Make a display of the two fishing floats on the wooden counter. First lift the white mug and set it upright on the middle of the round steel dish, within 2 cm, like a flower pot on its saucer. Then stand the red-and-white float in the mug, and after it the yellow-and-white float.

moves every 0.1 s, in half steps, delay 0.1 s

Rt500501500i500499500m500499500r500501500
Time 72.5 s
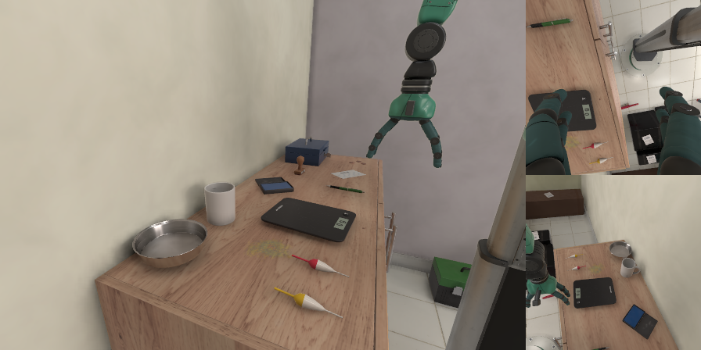C519 R589539404501600502583500444126t518426647i518574647m482574647r482426647e607404391

R486502498502498502500t500512500i500488500m500488500r500512500
R463504497502496502500
R435508495506502503500t500511499i500489499m500489499r500511499
R412512494512512502500t500507499i500492499m500492499r500508499
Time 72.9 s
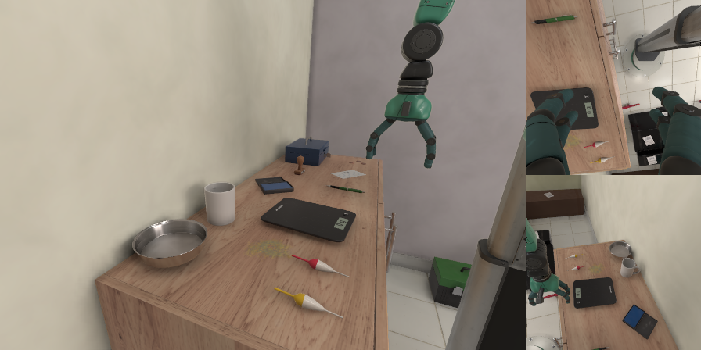C519 R584540404500600503584502445109t518437647i518563647m482563647r482437647e606405390

R406514491517522506500t500506500i500496500m500496500r500504500
R410512490519526507500t500500501i500494501m500494501r500506501
R418512491519530509500t500510502i500475500m500475500r500525500
R420512493520532511500t500501500i500499500m500499500r500501500
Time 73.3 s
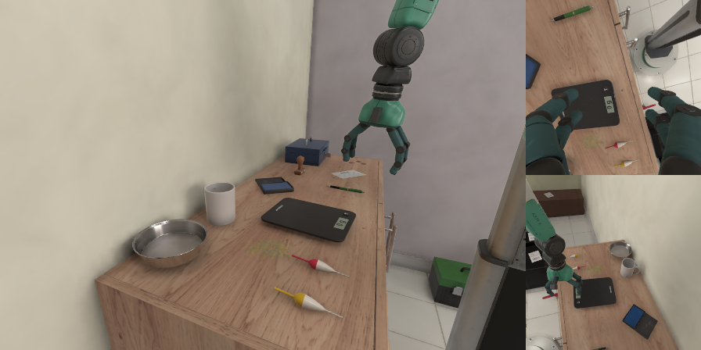C519 R567542403498599514575511435097t518442647i518556647m482556647r482445647e597410384

R421512495521534517500t500507500i500492500m500492500r500508500
R420510493521534521500t500496499i500512499m500512499r500488499
R420510493518534526500
R420510493516534530500
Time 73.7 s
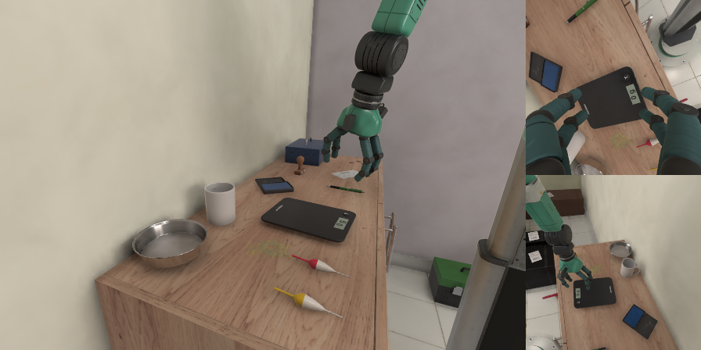C519 R552545402492595529557528423087t518446647i518550647m482550647r482450647e588415377

R423512495513534535500
R422510493509534539500
R420510493504536544500
R418512493498536547500
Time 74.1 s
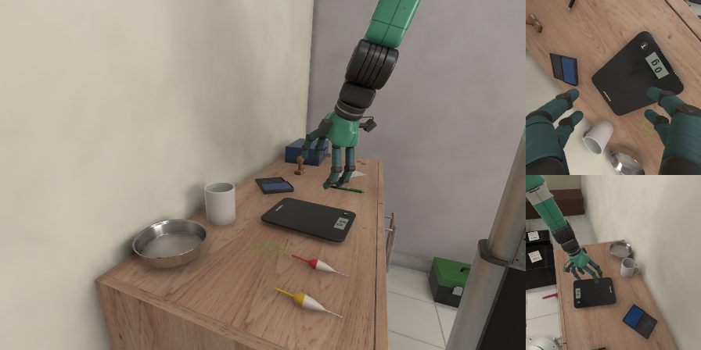C519 R536547401478589539530545416095t518444647i518555646m482555646r482445646e582421372

R418512493493536549500
R419512495487536552500
R421512495481534553500
R423512495475532554500
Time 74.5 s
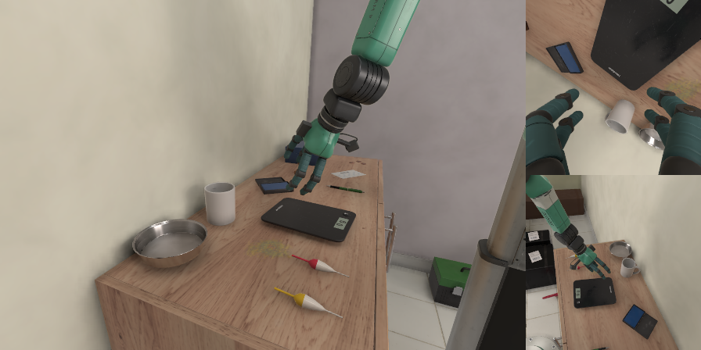C519 R520549399460581542494544410095t518444647i518555646m482555646r482445646e576428369

R425510496469530553500
R425512496464526549500
R421512497464522545500
R423512497471516538500
